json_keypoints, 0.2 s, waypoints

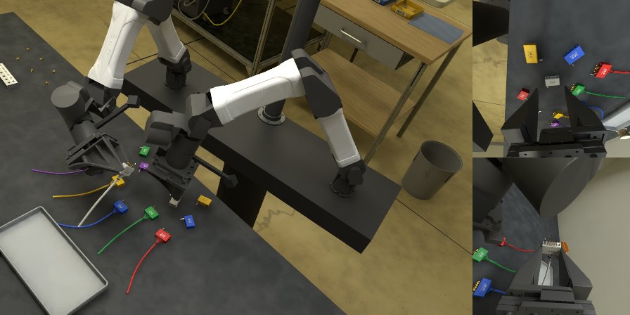R 500 -66 985, 35 92 -17, 64 -10 76, 31. L 369 -5 853, 8 -22 -97, 95 31 1, 50. Camera 922 369 1659, -65 -30 -70, -57 80 19
{"right": {"points": [458.3, -177.0, 1005.7, 483.4, -63.7, 966.0, 516.2, -68.9, 1004.8]}, "left": {"points": [358.8, 21.2, 969.6, 402.3, 5.6, 853.4, 335.5, -16.1, 852.6]}}

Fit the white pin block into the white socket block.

{"right": {"points": [458.1, -176.8, 1005.8, 484.6, -63.7, 967.8, 514.5, -68.4, 1002.9]}, "left": {"points": [359.3, 20.5, 964.2, 402.6, 4.0, 848.1, 335.8, -17.2, 847.3]}}
